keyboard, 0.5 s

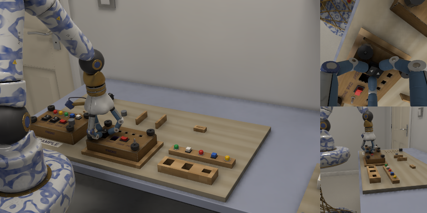R -228 692 1247, 1 100 5, 48 -5 88, 27, tips 0 -20 131, 20 9 133, -21 9 133. Base. Camera 766, -3 44 90, 100 7 0

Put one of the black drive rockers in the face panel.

> f1 z6 thumb 0 -6 2 index 14 6 6 middle -14 6 6
